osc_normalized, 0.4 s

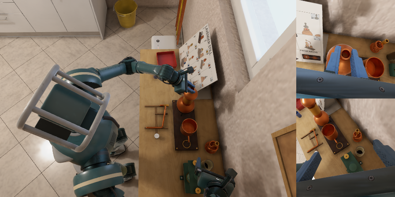R 487 -289 408, 41 53 -74, 78 -62 0, 110. L 572 95 311, 66 -25 -70, -35 -93 0, 21. Base. Camera 225 -287 1233, 11 39 -91, 96 -29 -1

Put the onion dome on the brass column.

[0.000, 0.000, 0.000, 0.000, 0.000, 0.000, -1.00, 0.003, 0.000, -0.065, 0.000, 0.000, 0.000, 0.99, 0.000, 0.000, 0.000]
